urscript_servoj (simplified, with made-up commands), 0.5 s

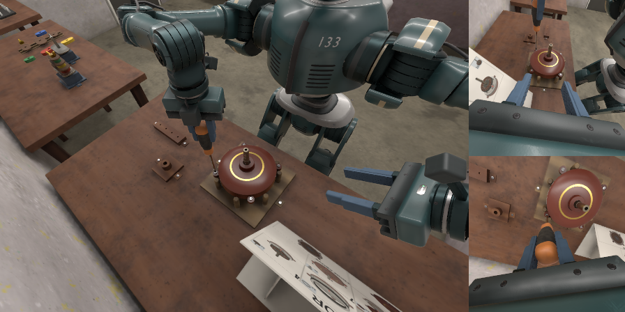R joints 104 26 -81 99 -76 101 -136, 420 -64 246, 1 1 -100, -53 85 0, 29. L joints 105 83 -93 112 -33 73 -70, 369 235 272, -1 -84 -54, -100 6 -7, 54. Torso joints 379. Base. Camera 604 220 623, -39 -41 -82, -64 77 -8
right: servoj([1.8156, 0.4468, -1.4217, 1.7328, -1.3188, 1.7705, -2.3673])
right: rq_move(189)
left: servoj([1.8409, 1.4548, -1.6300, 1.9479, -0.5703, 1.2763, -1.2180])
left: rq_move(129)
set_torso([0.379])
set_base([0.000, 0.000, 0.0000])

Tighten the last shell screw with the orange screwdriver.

right: servoj([1.8597, 0.4501, -1.4985, 1.7425, -1.2967, 1.7187, -1.6319])
right: rq_move(254)
left: servoj([1.8407, 1.4530, -1.6300, 1.9464, -0.5703, 1.2764, -1.2175])
